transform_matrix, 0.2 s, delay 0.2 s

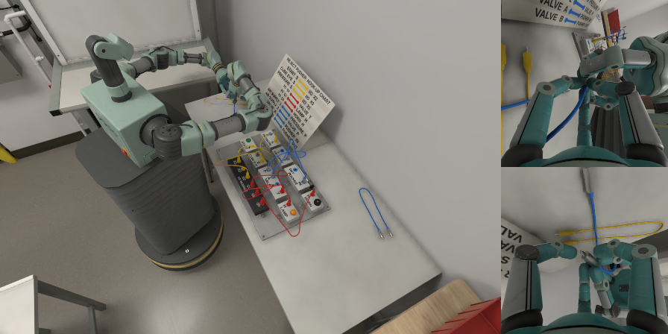R 578 14 83, 26 27 -92, -13 96 25, 27, tips 0 -21 131, 20 11 132, -18 10 132. L 575 36 97, -17 -94 -30, 10 -32 94, 7, tips 0 12 144, 10 -6 144, -9 -6 143. Base. Camera -184 -822 1044, 41 40 -82, 70 -71 0
right matrix: -0.956 -0.125 0.265 0.578 -0.050 0.960 0.275 0.014 -0.289 0.250 -0.924 0.083; gripper: 0.027; thumb: 0.000 -0.021 0.131; index: 0.020 0.011 0.132; middle: -0.018 0.010 0.132
left matrix: 0.982 0.096 -0.166 0.575 -0.127 -0.318 -0.939 0.036 -0.143 0.943 -0.300 0.097; gripper: 0.007; thumb: 0.000 0.012 0.144; index: 0.010 -0.006 0.144; middle: -0.009 -0.006 0.143
base: 0.000 0.000 0.000

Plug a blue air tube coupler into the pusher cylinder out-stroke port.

right matrix: -0.957 -0.125 0.261 0.576 -0.051 0.961 0.273 0.003 -0.285 0.248 -0.926 0.081; gripper: 0.028; thumb: 0.000 -0.022 0.132; index: 0.020 0.011 0.133; middle: -0.019 0.012 0.133
left matrix: 0.982 0.094 -0.161 0.578 -0.123 -0.320 -0.939 0.046 -0.140 0.943 -0.302 0.100; gripper: 0.016; thumb: 0.000 -0.010 0.130; index: -0.017 0.010 0.121; middle: 0.017 0.009 0.121
